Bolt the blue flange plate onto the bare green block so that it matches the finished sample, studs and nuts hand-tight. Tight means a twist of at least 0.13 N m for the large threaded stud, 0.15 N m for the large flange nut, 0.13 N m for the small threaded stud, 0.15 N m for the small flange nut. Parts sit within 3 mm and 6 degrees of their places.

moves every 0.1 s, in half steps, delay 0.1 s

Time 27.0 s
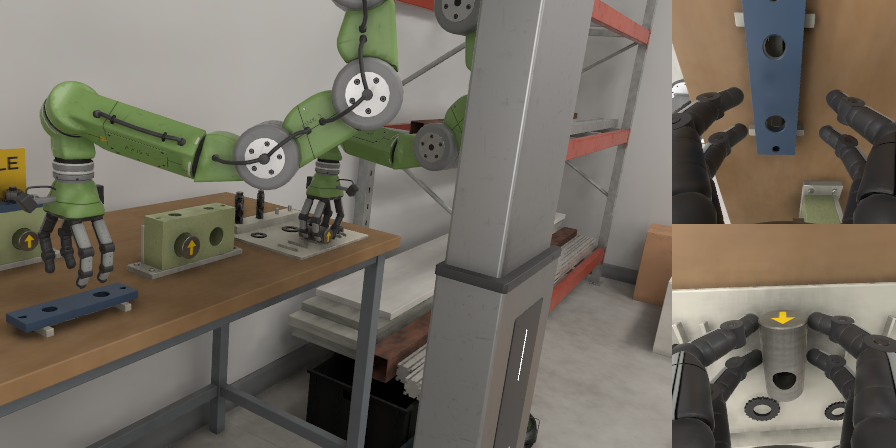C514 R494600612498600496444495417037t518474646i518527646m482527646r482474647e554535564 L398588486500600500418500557070t518544647i518458647m482458647r482543647e474534481

Rt500520493i500471489m500471489r500530488
Rt500527489i500462482m500462482r500539481
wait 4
R502494498
hold
hold
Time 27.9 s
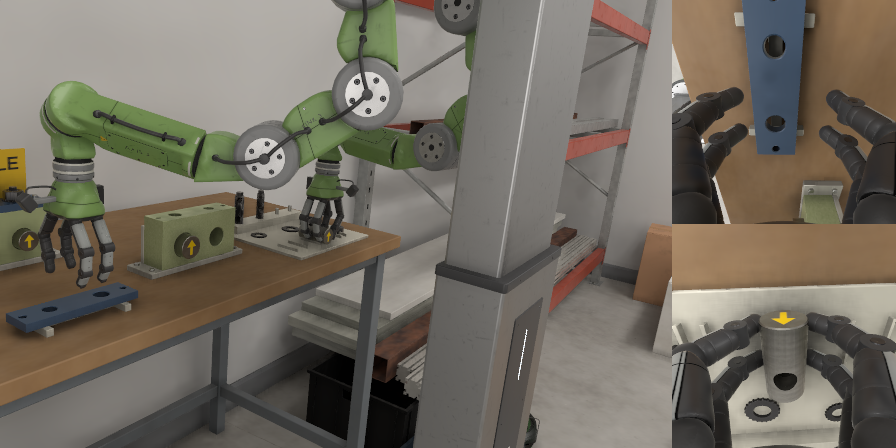C514 R495600611498600496444495417033t518476645i518524646m482524646r482476646e554535563 L398588486500600500418500557070t518544647i518458647m482458647r482543647e474534481

R500474500t500524490i500464483m500465484r500536483
R498456498t500523491i500466484m500467485r500534484
R487450483t500522492i500467486m500468486r500533485
R477456464t500521492i500468486m500469486
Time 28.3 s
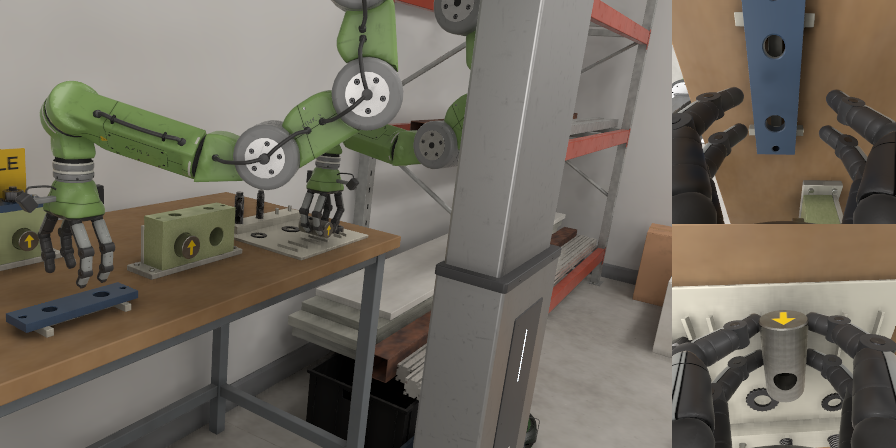C514 R494595611498600496444495417033t518476645i518524646m482524646r482476646e554534563 L398588486500600500418500557070t518544647i518458647m482458647r482543647e474534481

R463470445502500500500m500469487r500532486
R455488431t500520492i500469486m500470487
R450496426502500500500
R448498426
